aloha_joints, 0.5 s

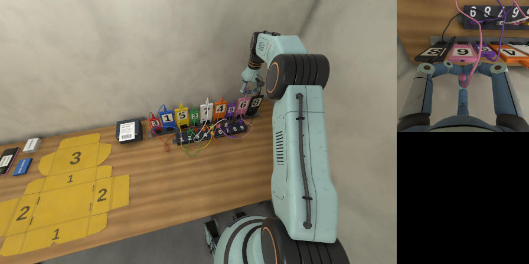R joints 19 48 52 2 74 -79, 600 -210 971, -4 0 -100, 50 87 -2, 5, tips 0 -9 131, 8 4 131, -11 7 132. Torso joints 270. Base. Camera 43 193 1509, 56 -14 -82, -24 -97 0
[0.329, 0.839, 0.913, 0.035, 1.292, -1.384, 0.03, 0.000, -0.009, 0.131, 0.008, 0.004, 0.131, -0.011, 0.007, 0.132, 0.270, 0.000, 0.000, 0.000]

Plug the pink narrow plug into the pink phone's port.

[0.324, 0.959, 0.717, 0.018, 1.473, -1.348, 0.00, 0.000, -0.002, 0.127, -0.001, -0.001, 0.124, 0.000, 0.000, 0.124, 0.270, 0.000, 0.000, 0.000]
